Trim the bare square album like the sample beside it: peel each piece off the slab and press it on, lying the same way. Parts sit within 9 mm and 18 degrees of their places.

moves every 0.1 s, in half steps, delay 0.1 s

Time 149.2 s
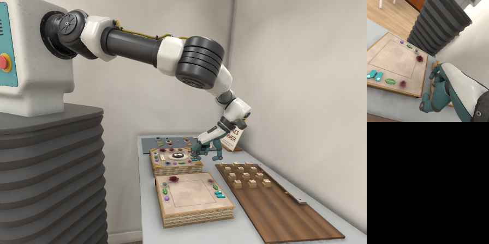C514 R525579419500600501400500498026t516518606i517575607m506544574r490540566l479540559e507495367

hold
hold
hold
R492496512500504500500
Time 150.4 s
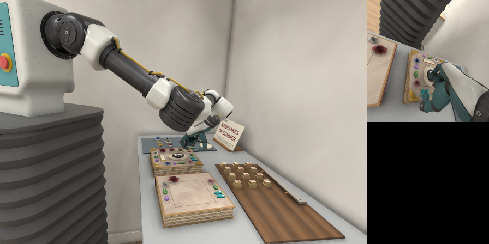C514 R514581449500600500403500524026t516518606i517575607m506544574r490540566l479540559e497526380

R449506628500534500500
R449506628500532500500
R449508626502532498500
R447508628502532498500
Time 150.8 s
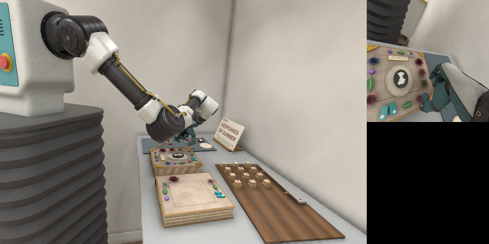C514 R504583475500600499411500545026t516518606i517575607m506544574r490540566l479540559e485541401

R449508626502534498500
R449508626500532498500
R449510624500532498500
R451508622502532498500
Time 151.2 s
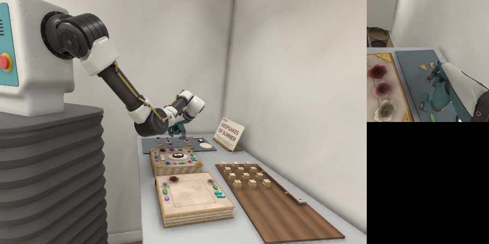C514 R493585502500600499424500565026t516518606i517575607m506544574r490540566l479540559e471545423

R454510614502530498500
R465516587502524498500
R476522557502516498500
R491528524
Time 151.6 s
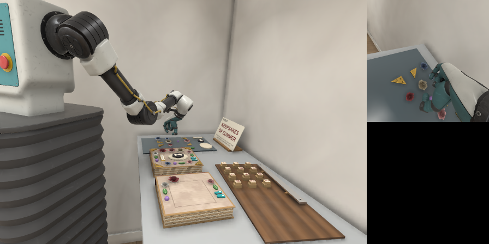C514 R484588525500600499438500578026t516518606i517575607m506544574r490540566l479540559e459539441

R496528506
R500524496
R498518496
hold
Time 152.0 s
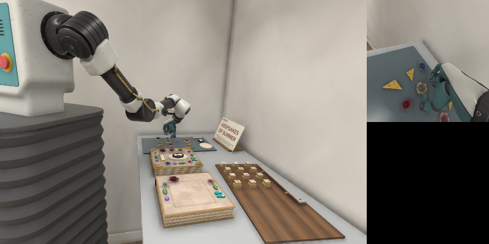C514 R483593528500600500441500580026t516518606i517575607m506544574r490540566l479540559e458538444

R498502498500502500500
hold
R498498498500500500500
hold
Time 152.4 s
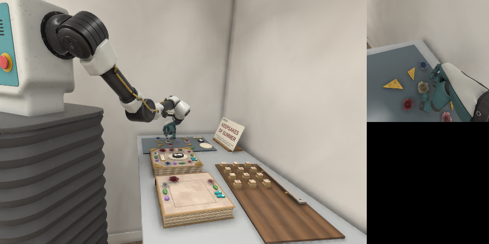C514 R483595528500600500441500581026t516518606i517575607m506544574r490540566l479540559e458538444

hold
R500506498
R500516498
R498524498
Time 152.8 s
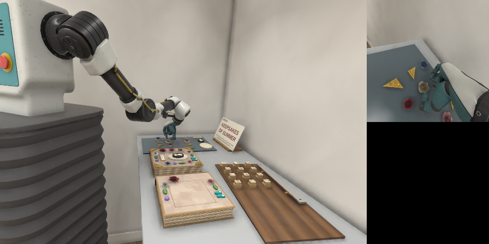C514 R483596528500600500441500581026t516518606i517575607m506544574r490540566l479540559e458538444

R498524500
R496518500
R498510500
R496504498
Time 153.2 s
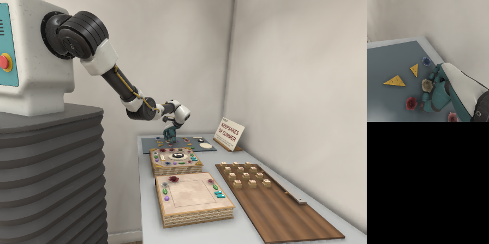C514 R483601528500600500441500581026t516518606i517575607m506544574r490540566l479540559e458537445

hold
hold
Rt501505500i500495500
hold
hold
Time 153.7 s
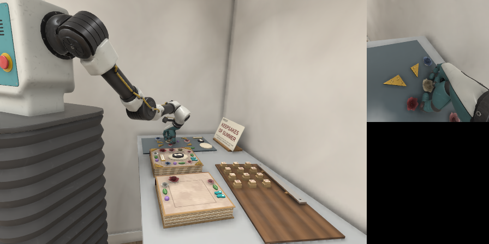C514 R483602528500600500441500581025t516519606i517574607m506544574r490540566l479540559e458537446

Ri500495500
hold
Rt500502500i500500501
Rt500503500i500501500
Rt500500499i500498499
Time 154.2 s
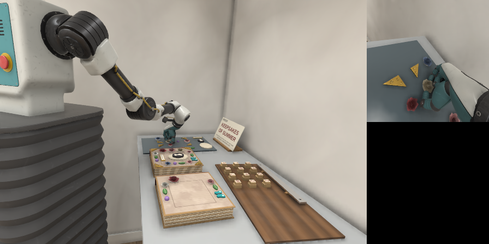C514 R483602528500600500441500581017t517524607i517568608m506544574r490540566l479540559e458536446

Rt500501499i501495499m500500499r500500498l500500499
Rt500503498i501492497m500500497r500500497l500500497
Rt500505499l501500497
Rt500506499i501492498m500500497r500500497
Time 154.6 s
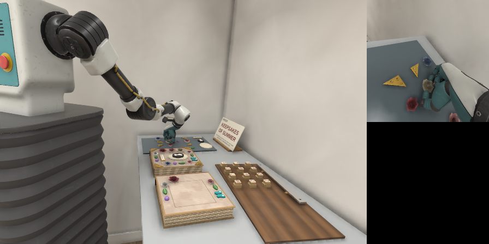C514 R483602528500600500441500581017t517524606i517568608m506544572r490540564l478540557e458536446

Rm500500497r500500497l501501498
Rm500500497l500500498
Ri501493497m500500497r500500497l500500498
Rm500500497l500500498
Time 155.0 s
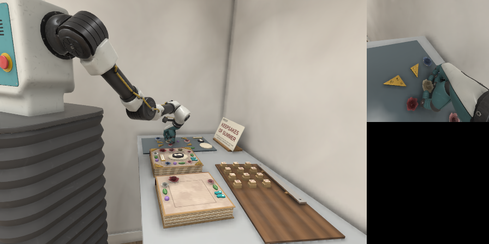C514 R483602528500600500441500581016t517524607i517568608m506544568r491540561l479540555e458537446

R498496498m500500497r500500497l500501498
R498492498
R498488498m500500497r499501498l500501498
R498484500
